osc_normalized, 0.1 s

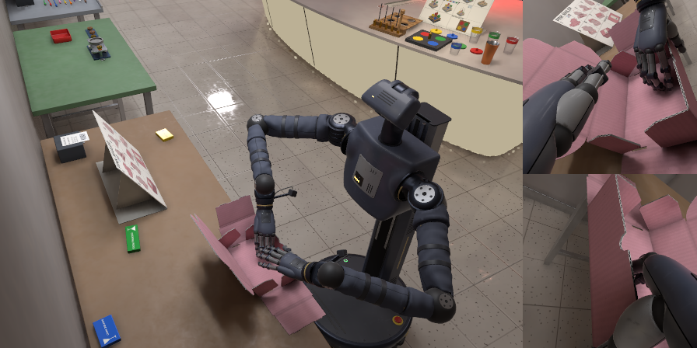R 470 -67 816, 1 -1 -100, 43 90 -1, 96, tips 15 -9 123, 21 106 124, 4 109 124, -13 109 121, -28 106 101. L 533 146 917, 10 -29 -95, -32 89 -31, 29, tips 56 -104 74, 26 -143 97, 4 -153 102, -18 -145 97, -40 -120 89. Base. Camera 1040 853 2045, -38 -67 -64, -88 48 3

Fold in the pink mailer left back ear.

[0.000, 0.000, 0.000, 0.000, 0.000, 0.000, -1.00, 0.000, 0.000, 0.000, 0.000, 0.000, 0.000, 0.000, 0.000, 0.000, 0.000, 0.000, 0.000, 0.000, 0.000, 0.000, 0.010, 0.002, -0.087, -0.045, -0.010, -0.106, 0.39, 0.000, 0.000, 0.000, 0.000, 0.000, 0.000, 0.000, 0.000, 0.000, 0.000, 0.000, 0.000, 0.000, 0.000, 0.000, 0.000, 0.000, 0.000]
